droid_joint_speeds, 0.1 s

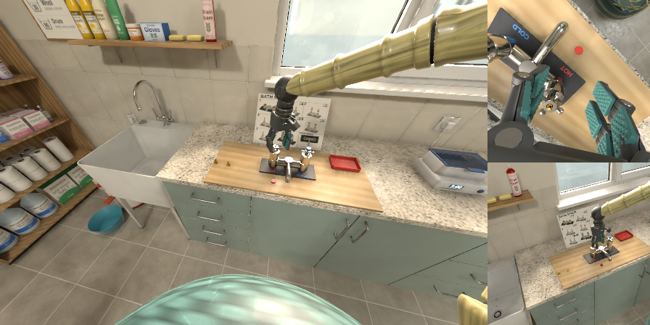R joints 134 20 45 101 -49 -63 31, 726 -41 200, 0 0 -100, -37 93 0, 62. Torso joints 656. Base. Camera 133 13 612, 74 12 -66, 16 -99 0

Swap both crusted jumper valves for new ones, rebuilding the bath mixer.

[-0.31, -0.05, 0.13, -0.42, -0.12, -0.15, -0.86, 0.44, -0.001, 0.000, 0.000, 0.00]
